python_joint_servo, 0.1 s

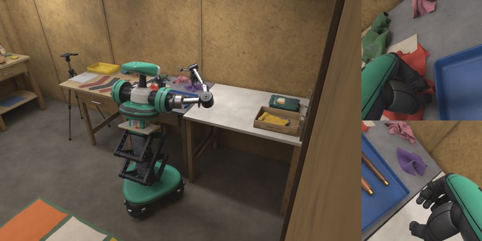R joints 116 80 -71 123 91 -76 27, 487 -244 223, 7 4 -100, 94 34 8, 31, tips 15 24 124, 21 70 125, 4 70 125, -13 70 122, -28 73 109. L joints 74 35 -57 100 31 -92 65, 625 144 16, 1 0 -100, -96 -29 -1, 0, tips 16 -37 125, 22 -49 125, 4 -50 126, -13 -47 121, -27 -49 109. Torso joints 141. Base. Camera -1417 -1139 1164, 74 41 -53, 45 -89 -5
right.servo_j([2.028, 1.389, -1.237, 2.151, 1.589, -1.328, 0.465])
right.gripper.move(0.031)
right.move_thumb(0.015, 0.024, 0.124)
right.move_index(0.021, 0.070, 0.125)
right.move_middle(0.004, 0.070, 0.125)
right.move_ring(-0.013, 0.070, 0.122)
right.move_little(-0.028, 0.073, 0.109)
left.servo_j([1.291, 0.611, -0.994, 1.742, 0.546, -1.605, 1.134])
left.gripper.move(0.000)
left.move_thumb(0.016, -0.037, 0.125)
left.move_index(0.022, -0.049, 0.125)
left.move_middle(0.004, -0.050, 0.126)
left.move_ring(-0.013, -0.047, 0.121)
left.move_little(-0.027, -0.049, 0.109)
torso.move(0.141)
base.move(0.000, 0.000, 0.000)

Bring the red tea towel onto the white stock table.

right.servo_j([2.028, 1.387, -1.237, 2.148, 1.588, -1.328, 0.465])
right.move_thumb(0.015, 0.023, 0.124)
right.move_index(0.021, 0.069, 0.125)
right.move_middle(0.004, 0.069, 0.125)
right.move_ring(-0.013, 0.069, 0.122)
left.servo_j([1.288, 0.609, -0.997, 1.737, 0.544, -1.600, 1.135])
left.move_thumb(0.020, -0.070, 0.109)
left.move_index(0.019, -0.031, 0.117)
left.move_middle(0.005, -0.041, 0.121)
